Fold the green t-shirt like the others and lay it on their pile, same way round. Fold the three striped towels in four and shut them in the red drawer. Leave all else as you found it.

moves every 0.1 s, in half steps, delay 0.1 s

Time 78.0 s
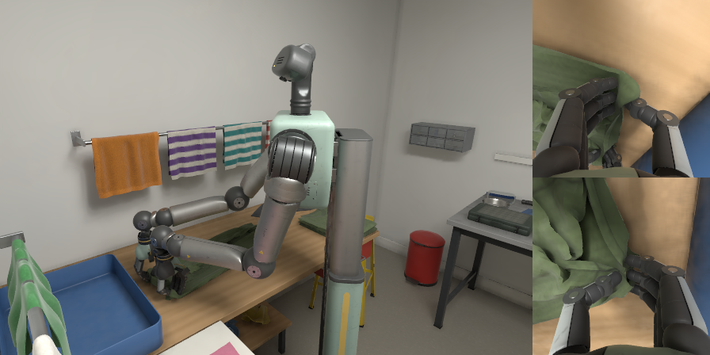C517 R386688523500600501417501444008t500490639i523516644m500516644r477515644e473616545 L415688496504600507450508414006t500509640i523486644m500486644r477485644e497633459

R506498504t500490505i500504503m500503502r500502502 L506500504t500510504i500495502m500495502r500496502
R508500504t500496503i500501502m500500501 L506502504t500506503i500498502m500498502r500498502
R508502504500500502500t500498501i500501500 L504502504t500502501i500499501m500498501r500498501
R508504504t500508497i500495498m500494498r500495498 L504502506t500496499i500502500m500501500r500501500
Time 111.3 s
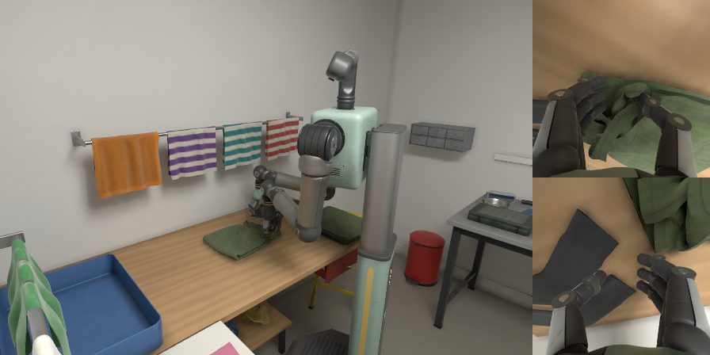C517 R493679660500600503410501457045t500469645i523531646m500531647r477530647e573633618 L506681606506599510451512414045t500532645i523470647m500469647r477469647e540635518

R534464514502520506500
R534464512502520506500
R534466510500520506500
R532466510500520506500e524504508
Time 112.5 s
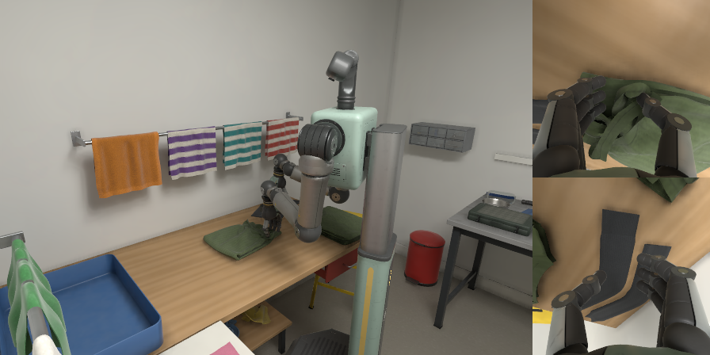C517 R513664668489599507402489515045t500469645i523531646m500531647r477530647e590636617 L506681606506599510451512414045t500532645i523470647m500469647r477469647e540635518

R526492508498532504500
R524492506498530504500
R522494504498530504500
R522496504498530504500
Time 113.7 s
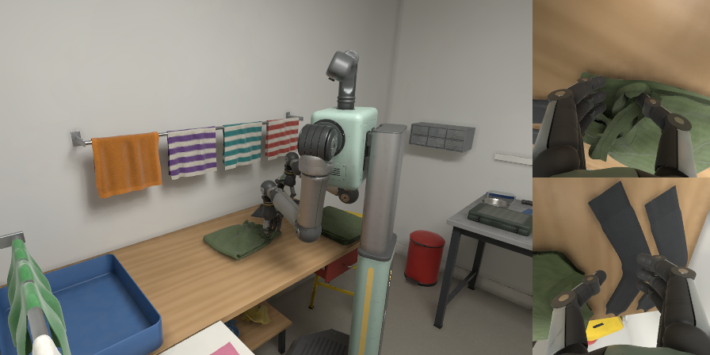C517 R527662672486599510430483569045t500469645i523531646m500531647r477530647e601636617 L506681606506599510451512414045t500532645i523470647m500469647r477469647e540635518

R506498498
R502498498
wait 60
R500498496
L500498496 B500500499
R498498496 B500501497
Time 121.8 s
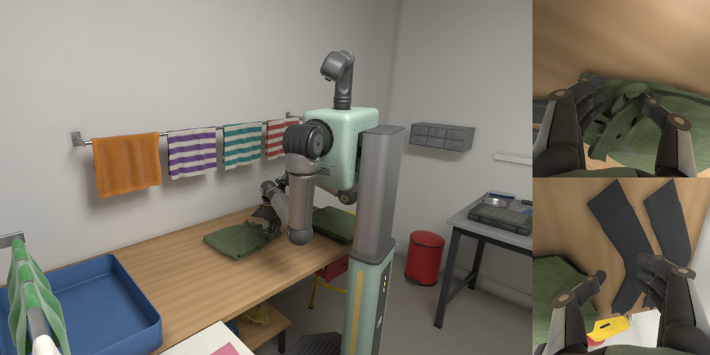C517 R527662671486599510434483573045t500469645i523531646m500531647r477530647e600636613 L506681605506599510451512414045t500532645i523470647m500469647r477469647e531637515

R468498486500490500500 L492500480500490500500 B503506477
R468498486500490502500 L492498480500490500500 B503506476
R470498484500490502500 L492498478500490500500 B503506476
R470498484500490500500 L490500480500490500500 B502506476
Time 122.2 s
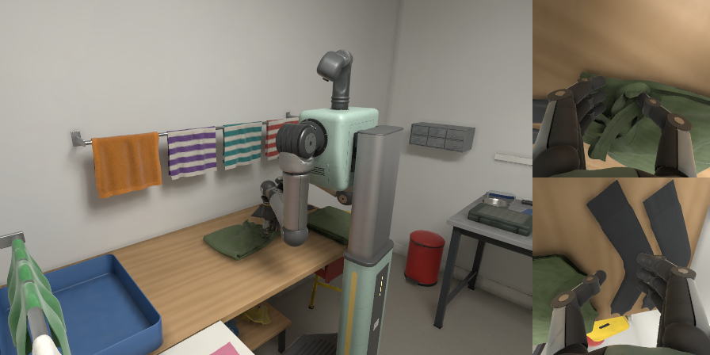C517 R527662672486598510434483573045t500469645i523531646m500531647r477530647e598636610 L506681605506599510451512414045t500532645i523470647m500469647r477469647e527637513

R470498486500492500500 L490498480502490500500 B502506476
R470498486500492500500 L492498480500492502500 B503506476
R470498486500490500500 L492500480500492502500 B503506477
R468498488500490500500 L490500482500490500500 B503506477
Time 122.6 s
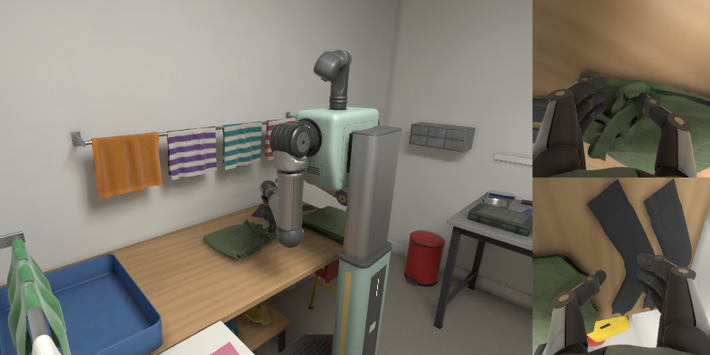C517 R528662671486599510434483573045t500469645i523531646m500531647r477530647e597635608 L506681605506599510451512414045t500532645i523470647m500469647r477469647e522637512

R470498486502492502500 L492500480500490500500 B503506478
R472498486502492502500 L494498480500492500500 B502506478
R474498486500492500500 L494498482500492500500 B502505479
R476498488500492500500 L494498482500492500500 B502505480
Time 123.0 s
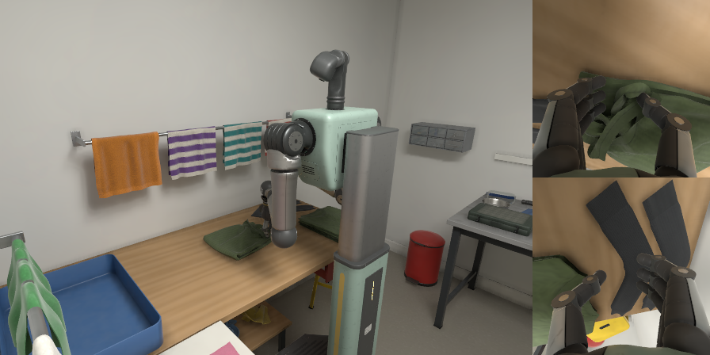C517 R527662671486598511434483573045t500469645i523531646m500531647r477530647e595635606 L506681605506599511451512414045t500532645i523470647m500469647r477469647e517637511

R476498490500492500500 L492498484500492500500 B502505481
R476498490500492500500 L492498486500494500500 B502504482
R478498488500492500500 L494500486500494500500 B502504483
R482498490500494500500 L496500486500494500500 B502504484
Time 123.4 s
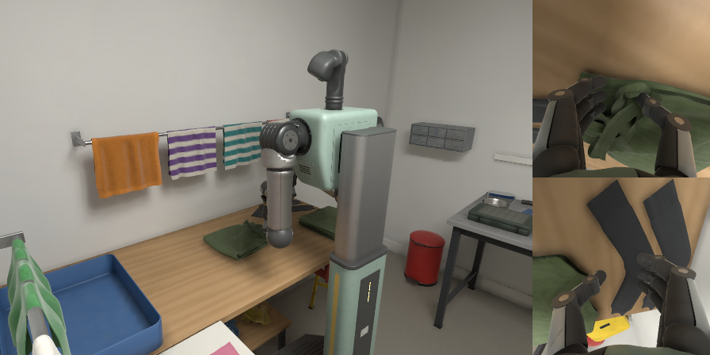C517 R527662671486598511434483573045t500469645i523531646m500531647r477530647e594634605 L506681605506599511451512414045t500532645i523470647m500469647r477469647e513637511

R482498492500494500500 L496498488500494500500 B502504486
R484498492 L496498488500494500500 B502503487
R486500492500496500500 L496500490500496500500 B501503489
R488498494500496502500 L496500492500496500500e492500496 B501503491
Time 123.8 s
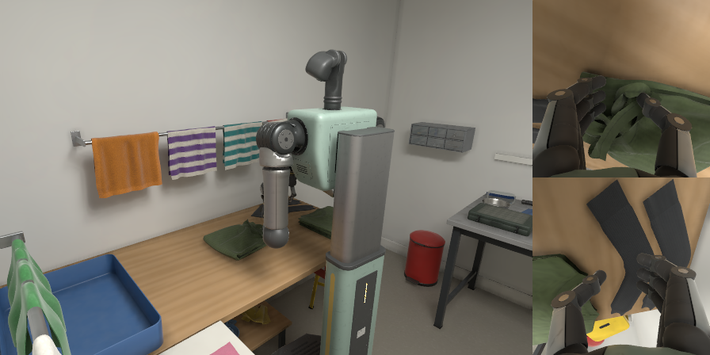C517 R527662672487599511434483573045t500469645i523531646m500531647r477530647e593634604 L506681605506599510451512414045t500532645i523470647m500469647r477469647e510637511

R490498494500496502500 L498498492 B501502492
R492498494 L498498494500498500500 B501501493
R496498496500498500500 L500498496500498500500 B500501495
R498498498 B500501497
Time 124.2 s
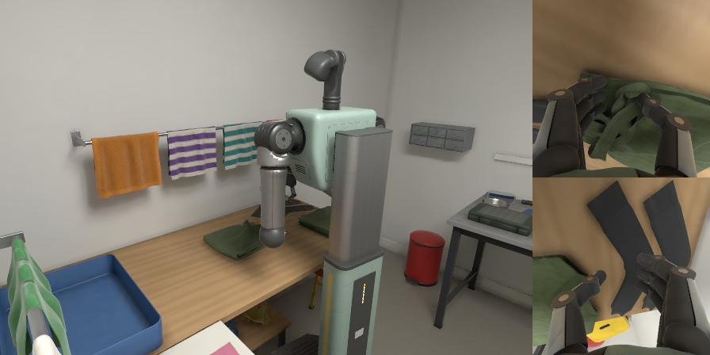C517 R527662671486598510434483573045t500469645i523531646m500531647r477530647e592634602 L506681605506599510451512414045t500532645i523470647m500469647r477469647e507637511

hold
L500500498
L500500498
hold
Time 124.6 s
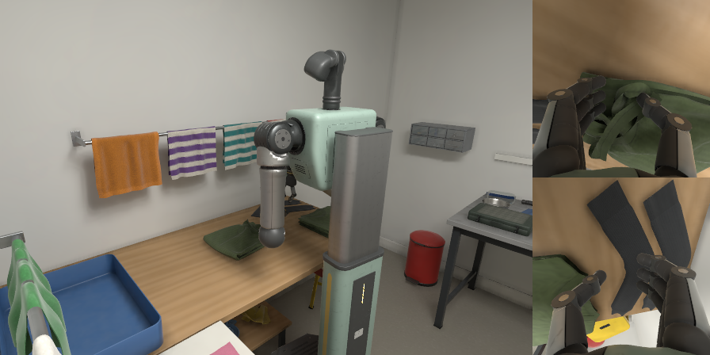C517 R527662671486598510434483573045t500469645i523531646m500531647r477530647e592634602 L506681605506599510451512414045t500532645i523470647m500469647r477469647e506637511

hold
L510500510
L518500522
L522500528
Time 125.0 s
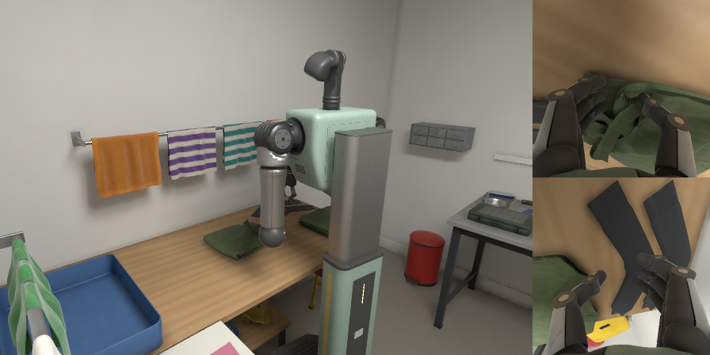C517 R527662671486598510434483573045t500469645i523531646m500531647r477530647e592634602 L508681607506599510451512414045t500532645i523470647m500469647r477469647e507637512

L524502532
L526502536
L528500538500500500500
L526500538
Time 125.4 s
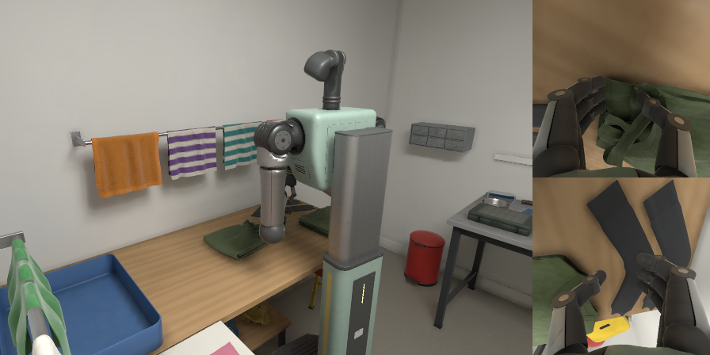C517 R527662671486598510434483573045t500469645i523531646m500531647r477530647e592634602 L513682615506599510451512414045t500532645i523470647m500469647r477469647e507638519

L524500538
L522498534500498500500
L520498530
L514498524500500502500
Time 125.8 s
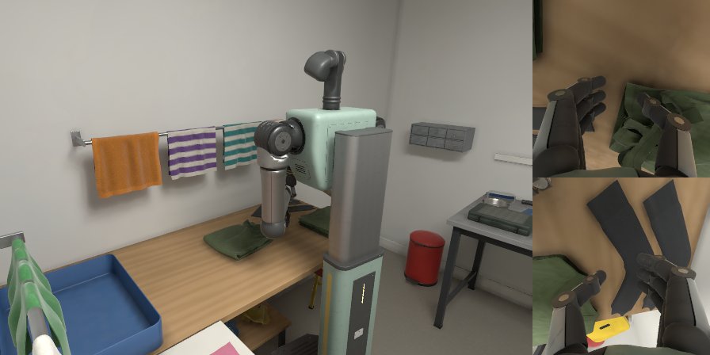C517 R527662671486598510434483573045t500469645i523531646m500531647r477530647e592634602 L518682623506599510451511413045t500532645i523470647m500469647r477469647e508637528

L510498518
L504496510498500500500
L500494502496500500500
L496486502496500502500
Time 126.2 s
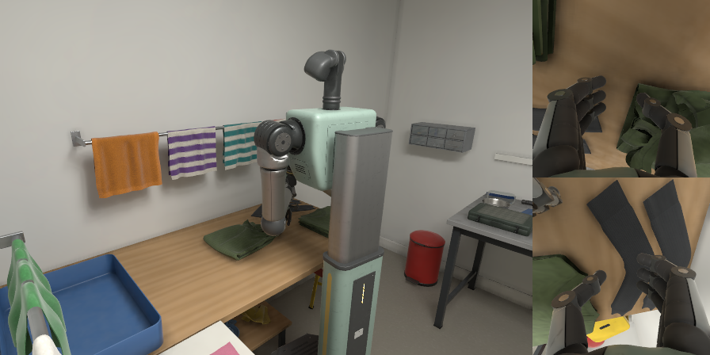C517 R527662671486598510434483573045t500469645i523531646m500531647r477530647e592634602 L520682626505600508451509413045t500532645i523470647m500469647r477469647e508636533

L492476502496500504500
L490470504496500504500
L488466504496500502500
L488464504494500502500
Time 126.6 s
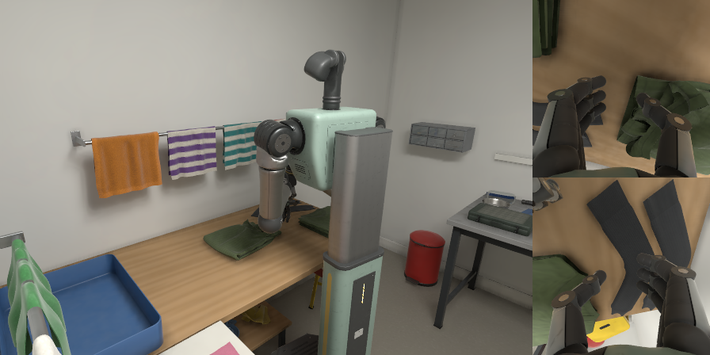C517 R527662671486598510434483573045t500469645i523531646m500531647r477530647e592634602 L518677627502600505451506413045t500532645i523470647m500469647r477469647e505635537

L486462506
L488462506496500502500
L488464506496500502500
L488470504496500502500
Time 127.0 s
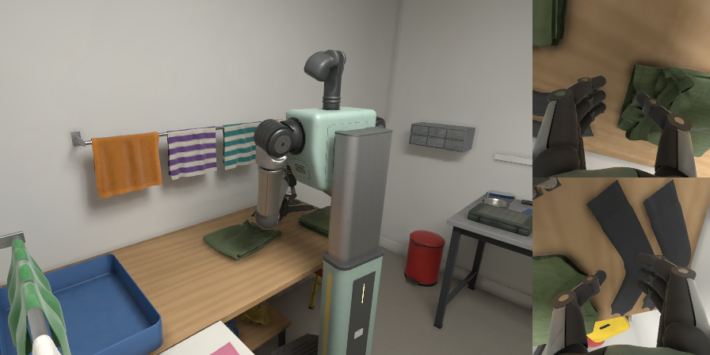C517 R527662671486598510434483573045t500469645i523531646m500531647r477530647e592634602 L516669629501600502451502413045t500532645i523470647m500469647r477469647e502634542

L490474504
L494484500
L498494498
L500498498
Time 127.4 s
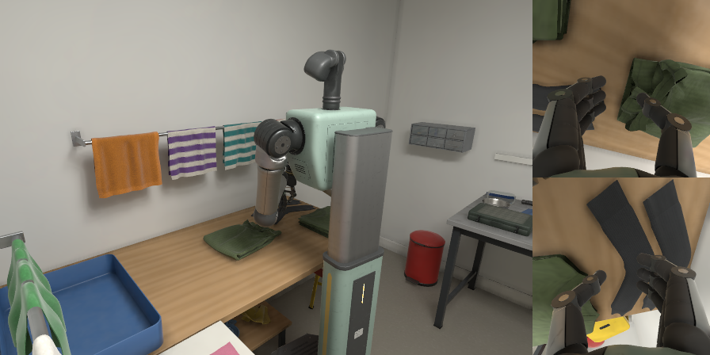C517 R527662671486598510434483573045t500469645i523531646m500531647r477530647e592634602 L514664630500600500451500413045t500532645i523470647m500469647r477469647e501633545

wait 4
L500500498
hold
hold
hold
B499504499
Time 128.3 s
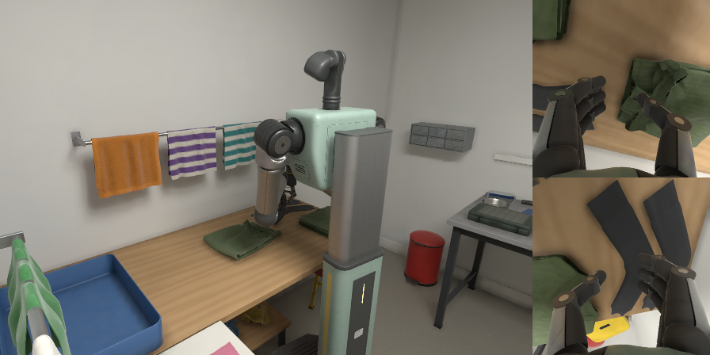C517 R527662671486598510434483573045t500469645i523531646m500531647r477530647e592634602 L514665630500600500451500413045t500532645i523470647m500469647r477469647e501633545

B498514498
L500498496 B496529496
B494543495
B492553494
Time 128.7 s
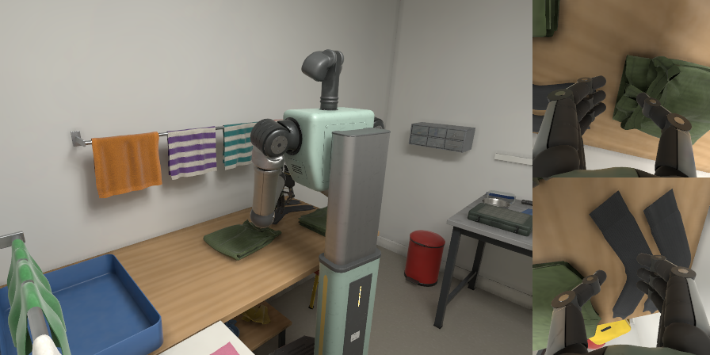C517 R523663667485598510435483574045t500469645i523531646m500531647r477530647e588634598 L509665626499600500450500413045t500532645i523470647m500469647r477469647e496633541

B491556493
B492555493
B493549494
B494540495
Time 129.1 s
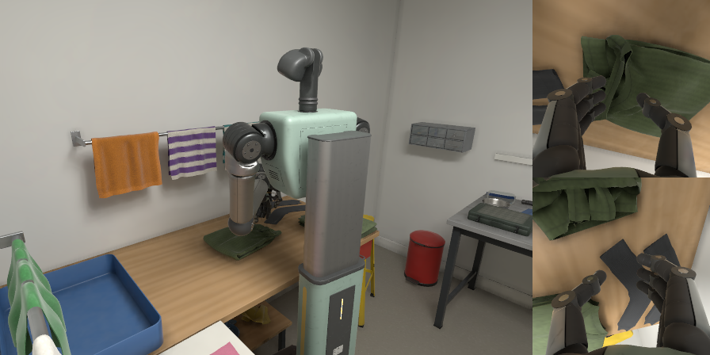C517 R506662650486598511436483575045t500469645i523531646m500531647r477530647e571634582 L491664609500600501448501414045t500532645i523470647m500469647r477469647e478633527

B496525496
B499511498
hold
hold
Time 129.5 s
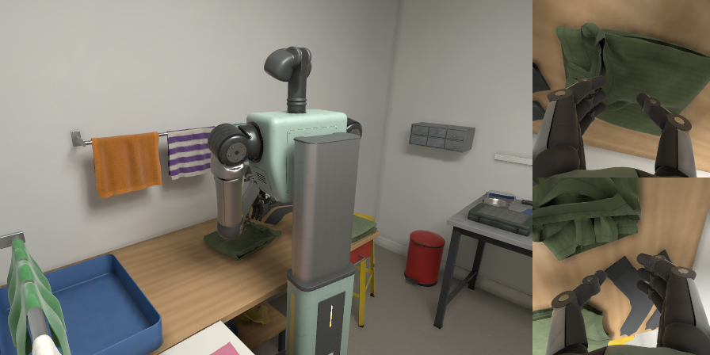C517 R499662645487598511437483575045t500469645i523531646m500531647r477530647e562634573 L484665604500600501448501415045t500532645i523470647m500469647r477469647e468633520

hold
hold
hold
hold
